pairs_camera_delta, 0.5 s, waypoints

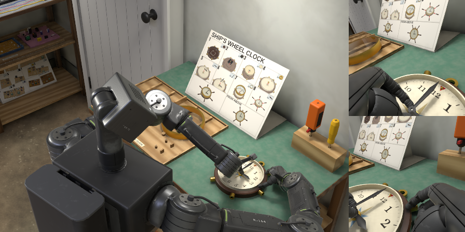R 316 223 1667, -59 39 70, 44 -57 69, 39, tips 16 5 104, 15 76 106, 5 37 61, -8 34 54, -17 33 49. L 234 191 1688, 47 59 65, 31 59 -75, 1, tips 13 -29 104, 13 -48 105, 5 -37 58, -8 -35 51, -18 -34 46. Base. Camera 2054, -1 -78 -63

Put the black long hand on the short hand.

R: position x=-1 y=+4 z=+4 rotation rx=-0.6 ry=-0.2 rz=-0.1 grip=+1 thumb thumb_x=-4 thumb_y=+0 thumb_z=+0 index index_x=-2 index_y=+1 index_z=+0 middle middle_x=+0 middle_y=+0 middle_z=+0 ring ring_x=+0 ring_y=+0 ring_z=+1 little little_x=+0 little_y=+0 little_z=+0 | L: position x=+0 y=+1 z=+2 rotation rx=+0.0 ry=-0.1 rz=+0.1 grip=+4 thumb thumb_x=+0 thumb_y=+3 thumb_z=+0 index index_x=+0 index_y=-3 index_z=+0 middle middle_x=+0 middle_y=+0 middle_z=+0 ring ring_x=+0 ring_y=+0 ring_z=+0 little little_x=+0 little_y=+0 little_z=+0 | base forward=+0 left=+0 turn_left=+0.0
